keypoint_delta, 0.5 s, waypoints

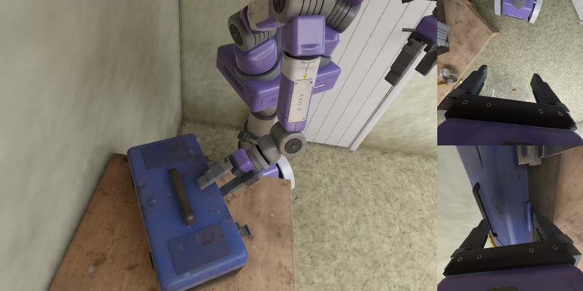R 39 611 362, -75 59 -30, 55 81 22, 94. L 452 330 509, 0 100 0, 89 0 45, 94. Camera 775, 7 77 63, 100 -8 0

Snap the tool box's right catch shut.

R547551544489435520444462501 L500500500
